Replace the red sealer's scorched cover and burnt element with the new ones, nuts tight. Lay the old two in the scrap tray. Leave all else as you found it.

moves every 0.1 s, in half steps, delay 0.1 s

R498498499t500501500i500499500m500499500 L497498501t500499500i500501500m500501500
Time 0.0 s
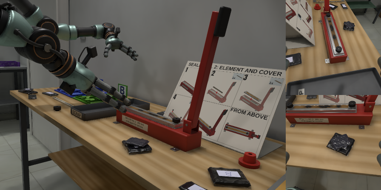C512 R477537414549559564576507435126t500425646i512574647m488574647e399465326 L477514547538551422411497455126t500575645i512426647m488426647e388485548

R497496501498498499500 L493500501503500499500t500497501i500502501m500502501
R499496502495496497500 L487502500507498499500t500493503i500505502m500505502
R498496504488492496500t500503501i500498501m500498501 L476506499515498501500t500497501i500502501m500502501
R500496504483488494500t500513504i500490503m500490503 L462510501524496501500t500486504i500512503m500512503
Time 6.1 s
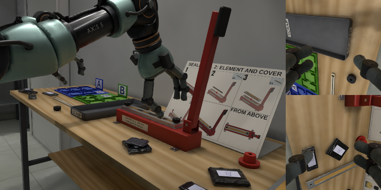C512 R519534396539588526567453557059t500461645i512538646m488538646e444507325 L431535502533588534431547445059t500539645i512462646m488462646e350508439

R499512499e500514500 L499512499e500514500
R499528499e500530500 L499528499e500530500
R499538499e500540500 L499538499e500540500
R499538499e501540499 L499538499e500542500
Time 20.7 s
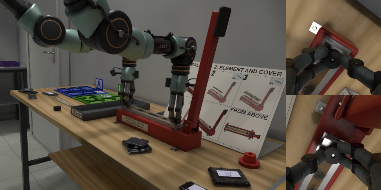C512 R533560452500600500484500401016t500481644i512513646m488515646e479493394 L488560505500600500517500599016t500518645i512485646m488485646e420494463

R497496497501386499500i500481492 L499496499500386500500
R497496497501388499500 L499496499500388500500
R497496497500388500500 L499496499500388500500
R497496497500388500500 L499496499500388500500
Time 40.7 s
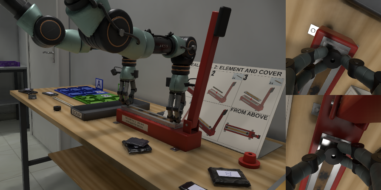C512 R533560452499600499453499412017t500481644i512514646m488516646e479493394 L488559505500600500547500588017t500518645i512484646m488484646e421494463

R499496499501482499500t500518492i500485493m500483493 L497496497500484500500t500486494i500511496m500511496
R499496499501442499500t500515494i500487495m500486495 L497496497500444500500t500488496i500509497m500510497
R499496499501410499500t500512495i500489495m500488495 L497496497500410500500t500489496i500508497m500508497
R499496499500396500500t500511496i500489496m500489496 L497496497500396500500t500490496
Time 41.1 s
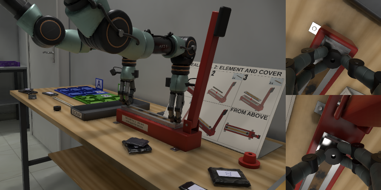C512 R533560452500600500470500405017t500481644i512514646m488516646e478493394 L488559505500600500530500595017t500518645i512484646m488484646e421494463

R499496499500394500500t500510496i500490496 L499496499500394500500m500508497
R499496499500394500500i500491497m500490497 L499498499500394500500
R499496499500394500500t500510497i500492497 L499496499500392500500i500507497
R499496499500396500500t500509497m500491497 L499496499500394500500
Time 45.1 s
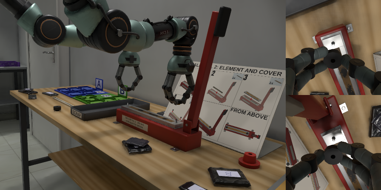C512 R533544452499600500405499469018t500480645i512514646m488516646e478493395 L488544505500600500595500531017t500519645i512484646m488484646e421493462

R497496497500546500500 L496498499500546500500
R497496497500592500500i500494498m500491497 L496498499500592500500
R499498499500612500500 L499498499500612500500i500507498
R499500499500612500500 L499498499500612500500
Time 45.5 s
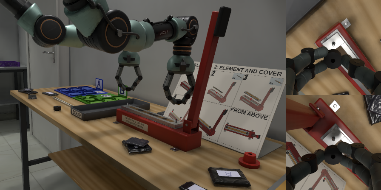C512 R533544452499600500402499522018t500480645i512514646m488516646e478493395 L488544505500600500598500478017t500519645i512484646m488484646e422493462

R499498499500612500500 L499498499500612500500
R497498497500614500500 L497498497500614500500
R497498497500612500500 L497498497500612497500
R497498497500612500500 L497498497499612499500
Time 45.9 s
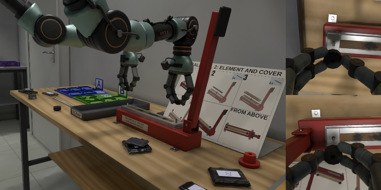C512 R533544452500600500451500587018t500480645i512514646m488516646e478493394 L488544505500600500549500413017t500519645i512484646m488484646e421493462

R499496499500612500500 L497498500500614500500
R497496497500606500500 L497496500501606499500
R493498493501570499500 L494502500503568497500
R488498484504532498500 L492506503503532497500
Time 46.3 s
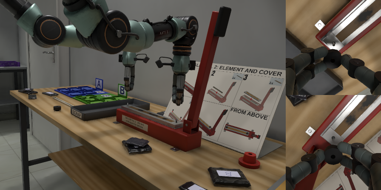C512 R533544452500600500516500599018t500480645i512514646m488516646e477493394 L488544505500600500484500401017t500519645i512484646m488484646e421493462

R480500465510520498500 L485514508504520493500
R475508450510524498500 L478524512505524491500
R472524436510530498500 L470534518507532493500
R474534430508534500500 L467536521507534493500
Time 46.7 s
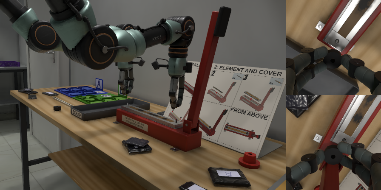C512 R528547442503600508537492593018t500480645i512514646m488516646e469505385 L484550509506600503463505407017t500519645i512484646m488484646e415499461

R479548429504536501500 L467544521506536497500
R480558433500538503500 L471548520504538501500
R482566443496538504500 L477550517500538506500
R482568451492536506500 L479554514498536509500
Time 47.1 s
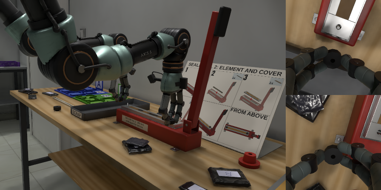C512 R524557429503600508559491581018t500480645i512514646m488516646e463511375 L479559513507600504441508419017t500519645i512484646m488484646e410502462

R484562467489532506500 L488552510496532510500
R485560478489530506500 L493552505496528510500
R490554491492518503500 L496548502497518506500
R496546496 L496544499
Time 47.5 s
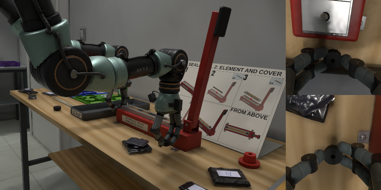C512 R521571423500600501576500565018t500480645i512514646m488516646e461514370 L476571514501600500424501434017t500519645i512484646m488484646e412499467

R496534499 L499532499
R497520497 L497520497
R497508497 L499508499
hold
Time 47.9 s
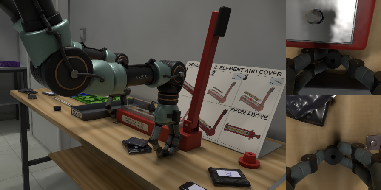C512 R521578423500600499576500565018t500480645i512514646m488516646e461514370 L476577514500600500424500436017t500518645i512484646m488484646e414496469

R499500499
hold
Rt500507497i500496499m500493497 Lt500492497i500506498m500506498
Rt500502499i500499500m500498499 Lt500497499i500502499m500502499
Rt500499500i500501500m500501500 Lt500501500i500499500m500499500
Rt500498500i500502500m500502500 Lt500502500i500498500m500498500
Rt500497500i500504500m500503500 Lt500503500i500496500m500497500
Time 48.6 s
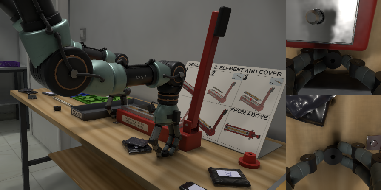C512 R521578423500600500576500565020t500479645i512515646m488517646e461514370 L476577515501600500424501436020t500520645i512483646m488483646e414496469

Rt500496500i500505500m500505500 Lt500504500i500495500m500495500
Rt500494500i500511500m500509500 Lt500507500i500491500m500491500
Rt500493501i500512501m500510501 Lt500505500i500493500m500493500
Ri500512501m500510501
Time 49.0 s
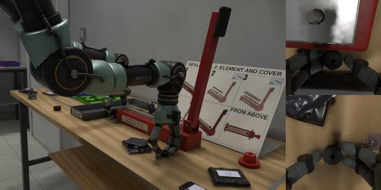C512 R521578423500600500576500565034t500473645i512523646m488524646e461514370 L476578515500600500424500435034t500526645i512476646m488476646e414496469

Rt500499501i500509501
Rt500502500i500504500m500503500 L497496497
R500494500t500505499i500496500m500497500 L499490499
R500486500t500509498i500491499m500492499 L499484499
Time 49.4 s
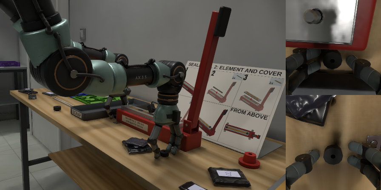C512 R521578423500600499576500565039t500472645i512529646m488528646e461514370 L476577514500600500424500435036t500527645i512474646m488474646e414496469

R500472500t500511497i500488498m500489498 L499472499
R499464499t500498501i500500501m500500501 L497466497
R497468497i500504501m500504501 L497468497
R497478497 L497476497
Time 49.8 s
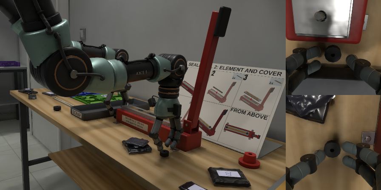C512 R521572423500600500576500565027t500478644i512522646m488522646e461514371 L476572515501600500424501436036t500527645i512474646m488474646e413498468

R498482496503502497500 L497476497503500497500
R497478492505502494500m500501500 L496468496504498493500
R494468480509500490500 L491448489507494487500
R490456472512500484500 L487428485511490483500
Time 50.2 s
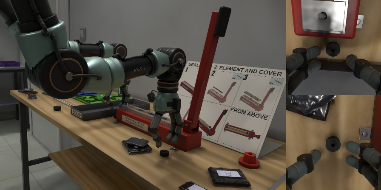C512 R521568422503600502577496564036t500473646i512526647m488526647e459515369 L476566514504600502424505435036t500527645i512474646m488474646e410501465

R488446459515500478500 L484418479511484483500
R489440447517500475500 L482416475506478484500
R490444434519500474500 L485432481502480491500
R490448425519500474500 L491456489500486500500
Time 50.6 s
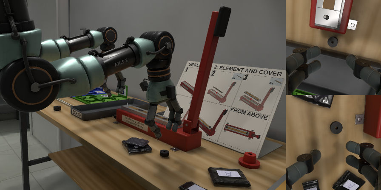C512 R519556413519597514574476563036t500473646i512526647m488526647e449518358 L473549510516598510435518426036t500527645i512474646m488474646e403508457

R490454425516502474500 L497478497
R492462432513502477500 L499490499499498501500
R492470449509500484500
R495478471505500491500
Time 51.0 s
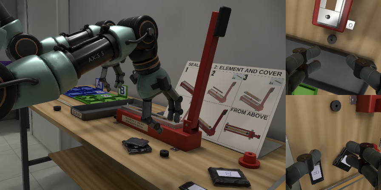C512 R517546397537589525568455558036t500473646i512526647m488526647e441518329 L472545509514598510438517423036t500527645i512474646m488474646e404508456

R499488486503500494500
hold
hold
R497498500
